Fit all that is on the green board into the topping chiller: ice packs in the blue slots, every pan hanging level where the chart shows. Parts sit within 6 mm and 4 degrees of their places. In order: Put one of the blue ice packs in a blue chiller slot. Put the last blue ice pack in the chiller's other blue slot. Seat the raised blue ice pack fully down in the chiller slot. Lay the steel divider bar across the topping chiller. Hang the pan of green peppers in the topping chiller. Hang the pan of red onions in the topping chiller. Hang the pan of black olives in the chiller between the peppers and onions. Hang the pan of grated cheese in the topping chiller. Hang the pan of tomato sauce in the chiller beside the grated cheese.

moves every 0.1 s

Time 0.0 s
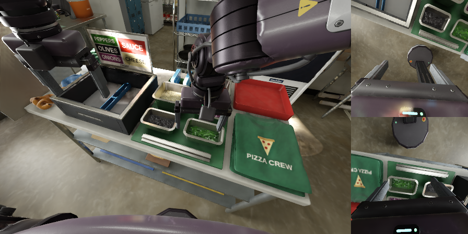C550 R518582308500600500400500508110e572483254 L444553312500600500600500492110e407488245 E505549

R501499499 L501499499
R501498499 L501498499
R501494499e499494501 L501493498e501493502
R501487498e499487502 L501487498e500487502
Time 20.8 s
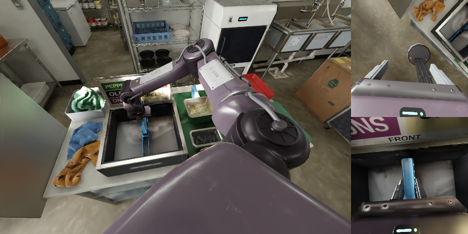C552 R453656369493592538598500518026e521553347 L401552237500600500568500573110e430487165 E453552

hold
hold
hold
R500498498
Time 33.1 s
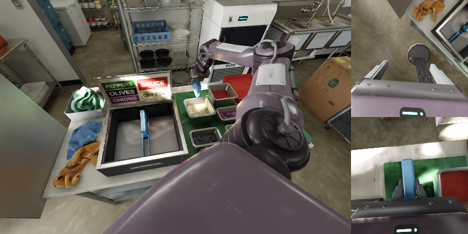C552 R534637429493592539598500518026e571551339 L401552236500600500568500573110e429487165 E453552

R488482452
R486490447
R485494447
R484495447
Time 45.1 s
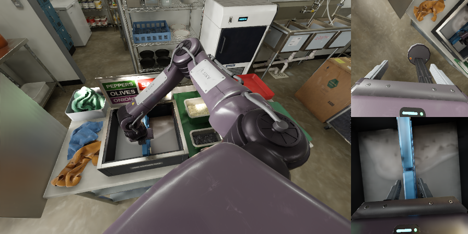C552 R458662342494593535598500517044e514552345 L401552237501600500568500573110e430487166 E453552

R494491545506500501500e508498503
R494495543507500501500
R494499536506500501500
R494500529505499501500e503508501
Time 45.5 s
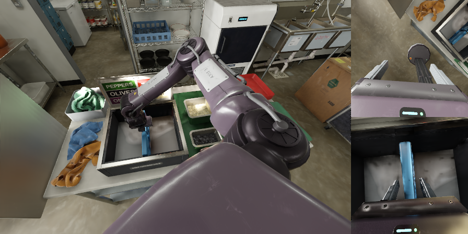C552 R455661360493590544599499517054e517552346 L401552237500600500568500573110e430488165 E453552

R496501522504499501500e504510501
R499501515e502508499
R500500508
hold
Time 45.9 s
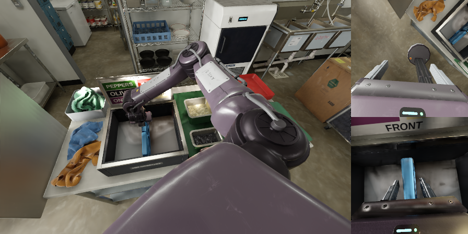C552 R454661368492588546598499518054e519555346 L401552237501600500568500573110e430488165 E453552

hold
R500499498501500500460
R500499499501500500460
R501499499500500500460
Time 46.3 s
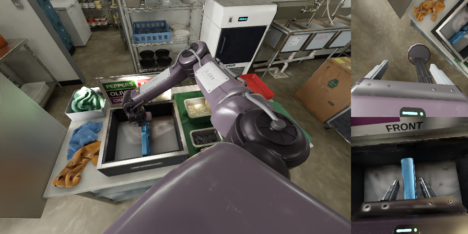C552 R454661368492588547598499518054e518555346 L401552237501600500568500573110e430487165 E453552

hold
R501499499500500500460
R501499499500500500463
hold
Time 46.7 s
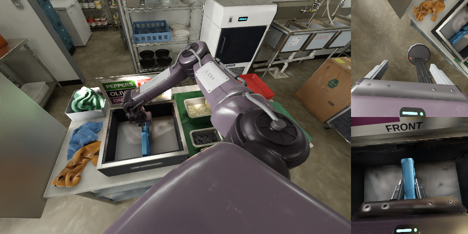C552 R454661368492588547598499518026e518555346 L401552237501600500568500573110e430487165 E453552

hold
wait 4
R501497500498500500500
R500494501496500500500
R500492501494501499500
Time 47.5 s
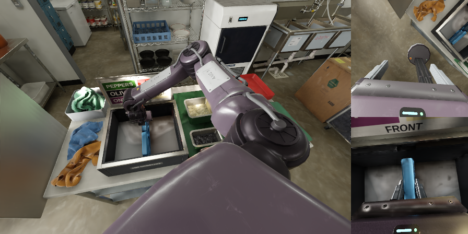C552 R454660368492589544598500518026e520554346 L401552237501600500568500573110e430487165 E453552

R501493499493500499500
R501494497494500499500
R501495497495500499500
R501498497497500500500
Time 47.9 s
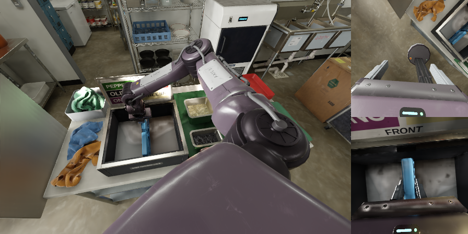C552 R454658367494593535598499518026e521553347 L401552237500600500568500573110e430487165 E453552

R501500497498500500500
R501503498497500500500
R500504500497500500500
R501503500
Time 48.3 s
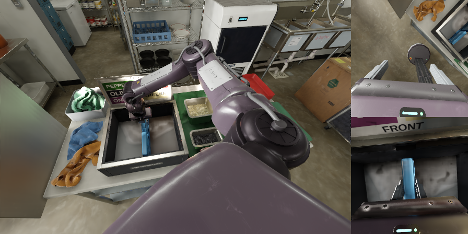C552 R454660367494595531598500518026e521554347 L401552237501600500568500573110e430487165 E453552

hold
hold
hold
R500503500498500499500
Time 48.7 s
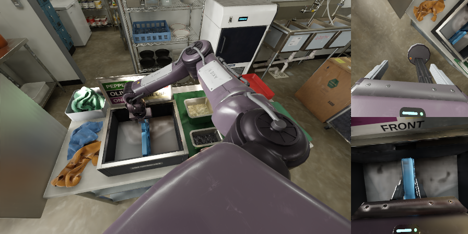C552 R454661368494595530598500518026e521554347 L401552237501600500568500573110e430487165 E453552

R500509501497500498500
R500510500497500499500
R500508500497500500518
R501505500
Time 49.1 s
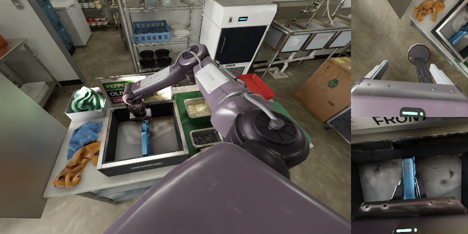C552 R454665368496597526598499518026e519556346 L401552237501600500568500573110e430488165 E453552

R501502499
hold
hold
hold
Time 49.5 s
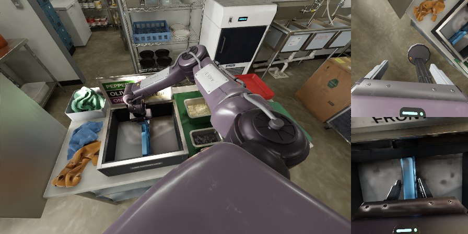C552 R453666368496597526598499518044e518557346 L401552237500600500568500573110e430487165 E453552

hold
hold
hold
R502485499
R505471498
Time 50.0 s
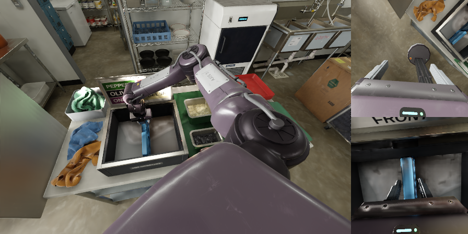C552 R454664368496597526598499518044e519556346 L401552237501600500568500573110e430487165 E453552

R515464493500502500500
R527466488499506501503e529481504
R534475485498511503500e533487504
R539486482496515503500e535495502
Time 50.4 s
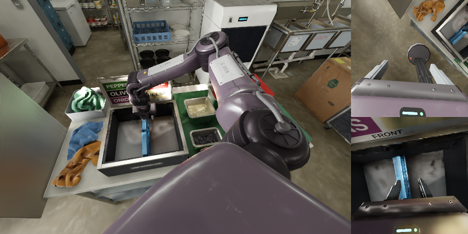C552 R464650364496597525600502509047e533548348 L401553237501600500568500573110e430488165 E453552

R540492482496517503500
R539493483496518504500
R539493482496518503500
R539493482496518502500
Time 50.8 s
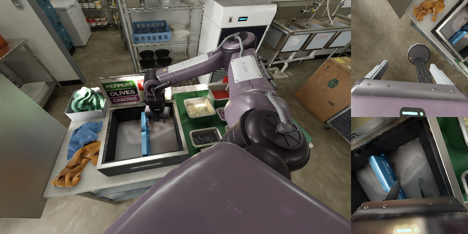C552 R481647356497598520598507481047e550548347 L401552237501600500568500573110e430487165 E453552

R539494482497518502500
R539495481497518503500
R538496481496517503500
R539498482496517502500
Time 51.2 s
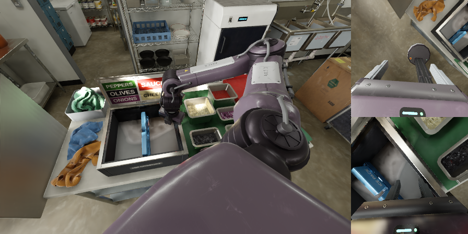C552 R498644348497599516589510455047e569551341 L401552237501600500568500573110e430487165 E453552

R539500482496518501500
R539501482497518501500
R539502482497517501500
R538504481496517501500e536508468
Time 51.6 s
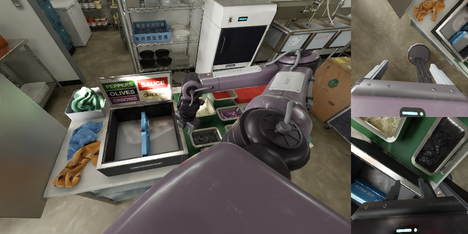C552 R513645342498599512575509435047e586553329 L401552237501600500568500573110e429487166 E453552

R538506481496518501500e534507466
R538509482497518501500e529503464
R539511482497518500500
R539512482497518500500
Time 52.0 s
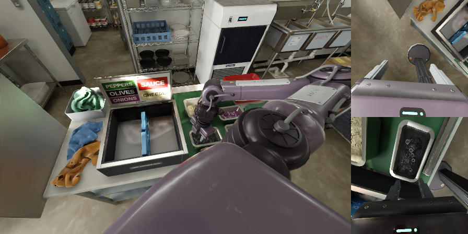C552 R532649333499600506551505414047e600555313 L401552237500600500568500573110e429487166 E453552

R539513482497518500500
R539513481497517500500e517498457
R538513481498516500500e516497456
R537513482498515500500e511496459
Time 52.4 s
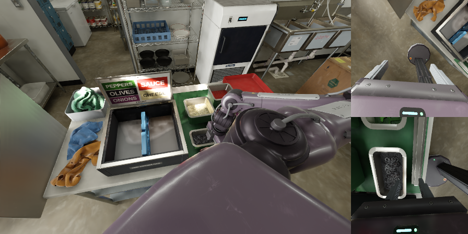C552 R549655326500600502526502403047e608553293 L401552237501600500568500573110e429487166 E453552

R532511485498509500500
R524508489e503488481
R513504494
hold
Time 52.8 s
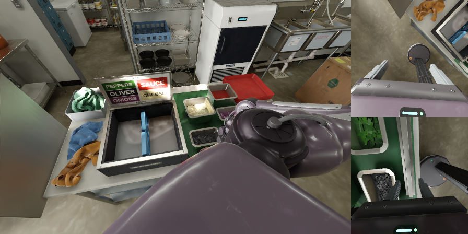C552 R560659322500600500518500402047e610550284 L400552237500600500568500573110e428487167 E453552

R500500499
hold
hold
hold
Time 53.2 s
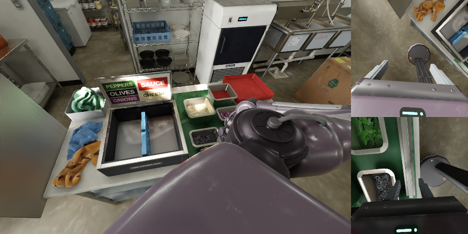C552 R560659321500600500519500402047e610550283 L401552237500600500568500573110e429487166 E453552

R500499498
hold
R499499498
hold
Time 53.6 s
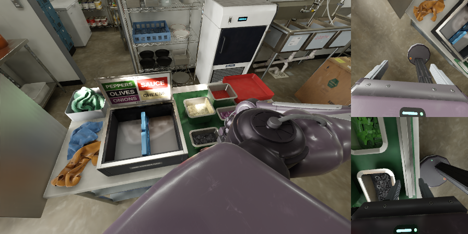C552 R560659321500600500518500402047e610550283 L400552237500600500568500573110e429487166 E453552

hold
hold
R512505501e499490504
R523511504e499488503
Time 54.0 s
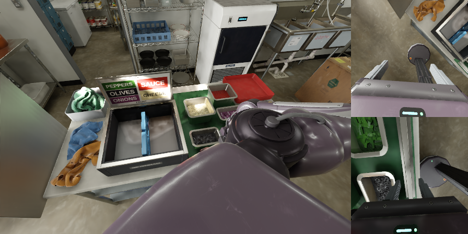C552 R562660321500600500518500402047e610548284 L401552237501600500568500573110e429487166 E453552

R529517506
R530521507501501500500
R523524504
R512524502
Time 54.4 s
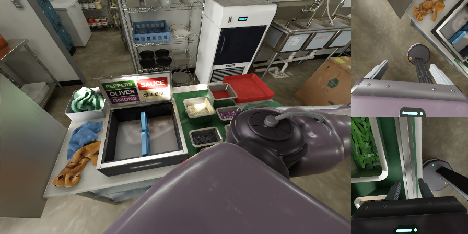C552 R574671324500600500518500402047e610547285 L400552237500600500568500573110e429487166 E453552

R504520501
R501515499500500500460e499509507
R500508498500500500460
R500503498500500500460
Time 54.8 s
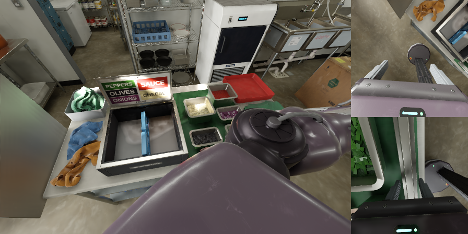C552 R575676324500600500518500402047e609551288 L400552237500600500568500573110e429487166 E453552

hold
hold
R499499499501500500464
hold
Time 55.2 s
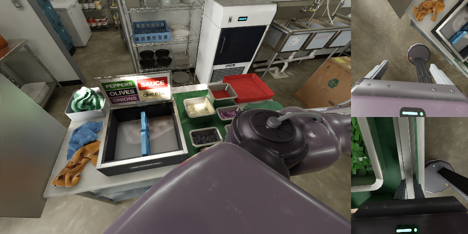C552 R574677325500600500518500402020e609551289 L400552237500600500568500573110e429487166 E453552

hold
hold
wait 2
R500487499
R500473499
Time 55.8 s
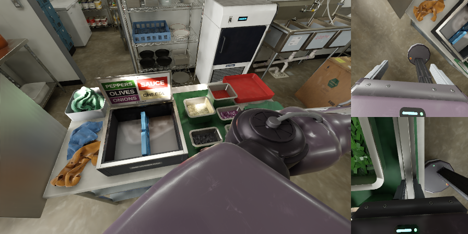C552 R574675325500600500518500402020e609549287 L400552237500600500568500573110e429487166 E453552

R499461499
R495452502e499474488
R486451507500497500500
R476457512500494500500
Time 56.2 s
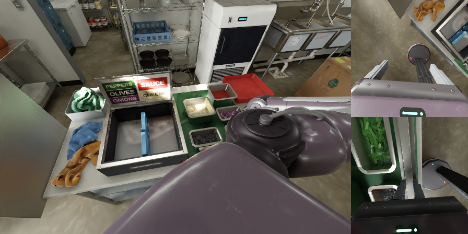C552 R571656327500600501520501402020e609540282 L400552237500600500568500573110e428487166 E453552

R468465517499489500500
R462473519499484500500e495506531
R460483519500482500500e493511537
R459490516501482500500e489512541
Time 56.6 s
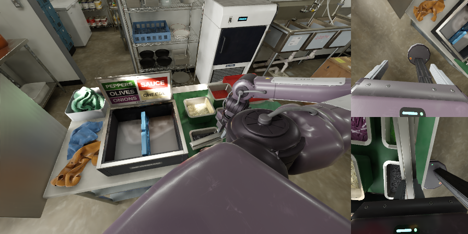C552 R556644335500600500540500409020e607541294 L400552237501600500568500573110e429487166 E453552

R458495513500482500500e486511544
R458498511500482500500e481513545
R457499509500482500500e477513544
R457499507500482500500e475514541
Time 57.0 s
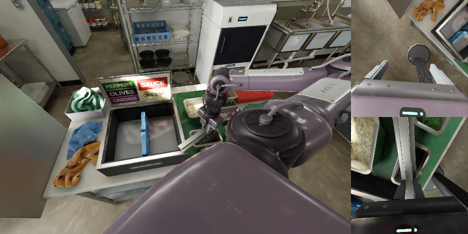C552 R537643341501600500564499423020e599547314 L401552237500600500568500573110e429487166 E453552

R456498506501482501500
R456498505501482501500
R456499502500482500500
R456499501500482500500
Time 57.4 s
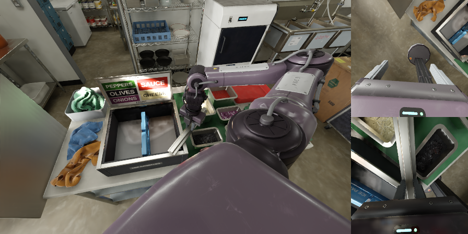C552 R517643343500600500583500445020e586552330 L401552237500600500568500573110e429487166 E453552

R456498502500482500500
R456498502500482501500
R456499502500482501500e459506522
R456499502501482500500e454500521
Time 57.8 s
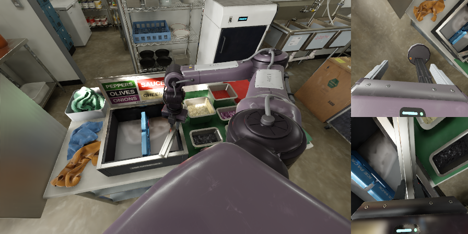C552 R498643345500600500596500470020e568556341 L401552237500600500568500573110e429487165 E453552

R456498502501482500500e454494518
R456498502500482500500e452489515
R456498502500482501500e453485512
R457498503501483501500e454488506
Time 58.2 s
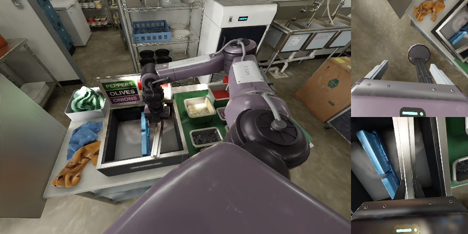C552 R478643346500600500600500498020e548552347 L401552237500600500568500573110e430487165 E453552

R458499502500484500500e452489503
R460501502500487500500e454491500
R467500502501493501500
R477501501
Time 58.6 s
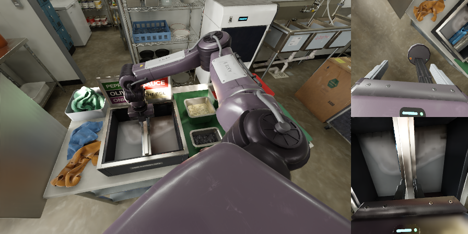C552 R461643348500600500598500517020e530548348 L401552237501600500568500573110e430487165 E453552

R489500500
R498499499
R502498499500500500500
hold
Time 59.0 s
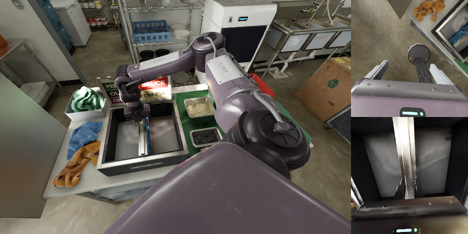C552 R457644348500600500598500517020e527549348 L401552237500600500568500573110e430487165 E453552

R501500499
R500505499
R501509500500500499500
R501508499
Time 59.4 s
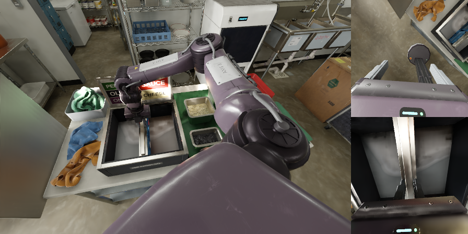C552 R457646348501600500598499518020e526550348 L401552237501600500568500573110e430487165 E453552

R501506499
R501505499
R501504499
R501505499
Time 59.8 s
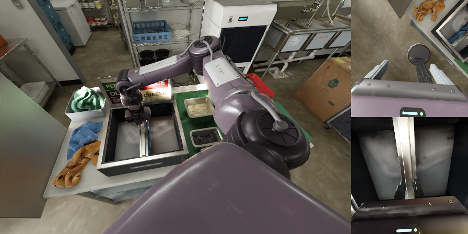C552 R457649348501600500598499517020e525551348 L401552237500600500568500573110e430487165 E453552

R501506499
hold
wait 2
R501500499500500500516
R501499499
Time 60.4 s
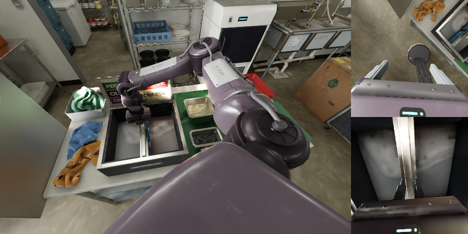C552 R457651348500600500598500518020e525552348 L401552237501600500568500573110e430487165 E453552

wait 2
R501498499
R501497499
R500495499
R501492499
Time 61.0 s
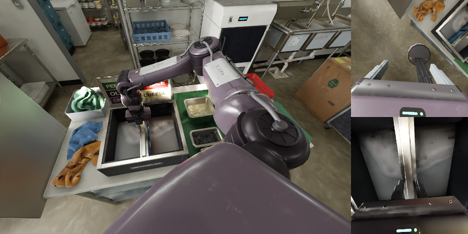C552 R457649348501600500598499518035e525551348 L401552237501600500568500573110e430487165 E453552

R508489499
R516486499500501500500
R531487500500506500500
R543491501500512500511
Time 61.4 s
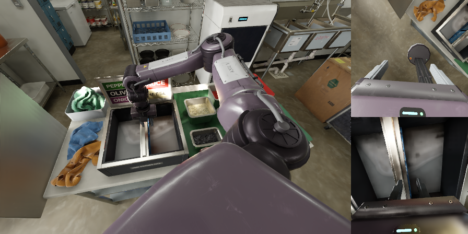C552 R467644349500600500599500511043e534549348 L401552237501600500568499573110e431487165 E453552

R550496501500515500500e544499498
R551499501500517500500e545499495
R550501500500517500500
R549502500500517500500
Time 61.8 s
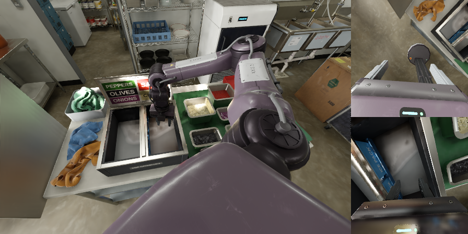C552 R489644349500600500599500485047e555550346 L401552237501600500568500573110e429487165 E453552

R549502500500518499500
R550502500500518499500
R550502500500517500500
R550502500500517500500
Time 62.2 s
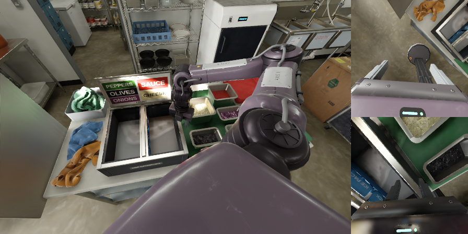C552 R511646350500600500591500459047e576552337 L401552237501600500568500573110e430487165 E453552

R550503500500518500500
R549504500500518500500
R549505500500517500500
R549507500500517499500e528506466
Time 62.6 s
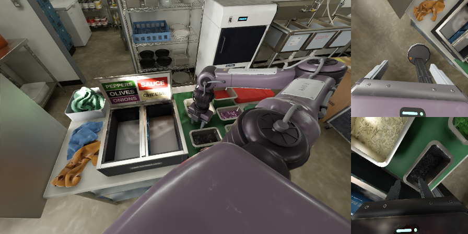C552 R533648350500600500577500436047e593554322 L401552237500600500568500573110e429487166 E453552

R548508500500517499500e526504466
R548508500500517500500e521497468
R549508501500518500500e517492471
R549508501501518500500e514495471
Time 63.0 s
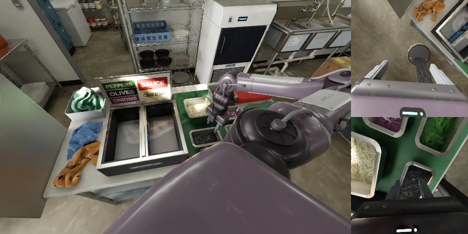C552 R554652351500600500556500417047e603553307 L401552237500600500568500573110e429487166 E453552

R549508500501517500500e512498472
R550508499500517500500e509500475
R549508500500518500500e507500479
R548508500500517500500e505499483
